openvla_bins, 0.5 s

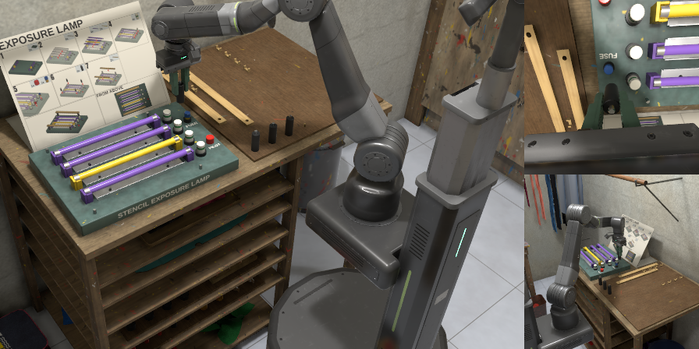R -220 -232 1785, -4 76 65, -78 38 -50, 20. Base. Camera 1135, 5 -76 -65

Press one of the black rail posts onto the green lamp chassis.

60 146 139 128 128 128 0 128 128 128
